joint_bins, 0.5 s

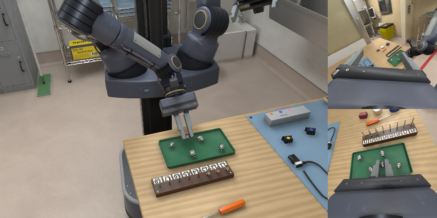R joints -2 60 34 123 45 -67 134, 478 2 43, 76 10 -64, 3 -99 -12, 13. L joints 22 -40 -21 141 60 57 49, 299 249 332, 85 -48 -20, -52 -78 -34, 110. Torso joints 529. Camera 1107 -177 625, -79 14 -60, 19 98 -2

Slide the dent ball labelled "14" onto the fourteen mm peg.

143 108 154 96 215 162 104 22 128 128 128 128 128 128 128 255 128
